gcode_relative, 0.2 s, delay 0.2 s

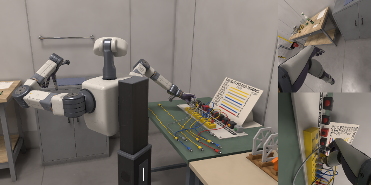R -110 -776 67, -78 27 -56, -33 -94 0, 2, tips 15 36 124, 15 61 126, 7 45 63, -10 43 56, -22 42 51. L 601 -8 279, 0 0 -100, -100 0 0, 96, tips 15 12 123, 21 -106 124, 4 -106 125, -13 -107 122, -28 -104 102. Base. Camera -799 889 710, 57 -77 -29, -80 -59 0

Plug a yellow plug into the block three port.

T1 G91 G1 X1.3 Y1.0 Z-2.3 A0.0 B0.0 C0.0 S0.0
